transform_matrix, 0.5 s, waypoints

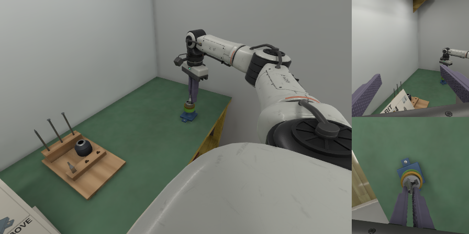R 404 -678 98, -1 -1 -100, 87 -49 0, 10. L 381 177 472, 45 -89 -7, -88 -46 11, 128. Base. Head -58 38. Camera 116 -73 514, 42 -66 -62, -85 -53 0
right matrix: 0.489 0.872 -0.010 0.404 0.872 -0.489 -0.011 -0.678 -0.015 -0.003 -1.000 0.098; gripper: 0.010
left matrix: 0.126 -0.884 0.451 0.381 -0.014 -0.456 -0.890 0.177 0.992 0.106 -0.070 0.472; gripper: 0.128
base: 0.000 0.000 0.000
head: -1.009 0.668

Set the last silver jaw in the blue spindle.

right matrix: 0.488 0.873 -0.011 0.404 0.873 -0.488 -0.011 -0.678 -0.015 -0.004 -1.000 0.103; gripper: 0.026
left matrix: 0.126 -0.885 0.449 0.381 -0.015 -0.454 -0.891 0.177 0.992 0.106 -0.070 0.472
